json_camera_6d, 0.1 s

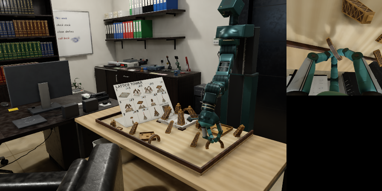R 342 215 1066, 30 91 27, 80 -40 45, 7, tips 0 -9 151, 15 9 153, -7 4 151. Base. Camera 594, -4 -96 -26
{"arm": {"position": [0.342, 0.215, 1.066], "rotation": [-0.520, -0.078, 0.851, 0.799, -0.397, 0.452], "gripper": 0.007, "thumb": [0.000, -0.009, 0.151], "index": [0.015, 0.009, 0.153], "middle": [-0.007, 0.004, 0.151]}, "base": [0.000, 0.000, 0.000]}

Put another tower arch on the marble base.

{"arm": {"position": [0.341, 0.210, 1.065], "rotation": [-0.520, -0.078, 0.850, 0.799, -0.397, 0.452], "gripper": 0.000, "thumb": [0.000, -0.005, 0.149], "index": [0.004, 0.002, 0.147], "middle": [0.001, -0.001, 0.146]}, "base": [0.000, 0.000, 0.000]}
